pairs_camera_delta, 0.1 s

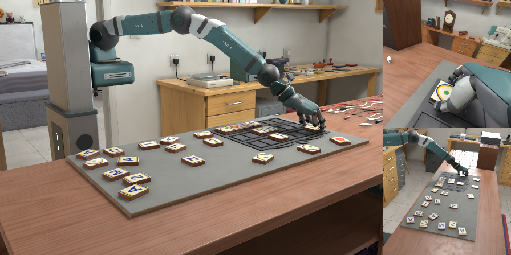R 417 -3 1314, 40 77 50, 58 22 -79, 35, tips 15 12 124, 15 78 125, 6 45 64. Base. Camera 384, -1 -96 -27

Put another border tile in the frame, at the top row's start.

position x=+0 y=+1 z=+0 grip=-14 thumb thumb_x=+0 thumb_y=+1 thumb_z=+0 index index_x=+0 index_y=+0 index_z=+1 middle middle_x=+0 middle_y=+0 middle_z=+0 | base forward=+0 left=+0 turn_left=+0.0
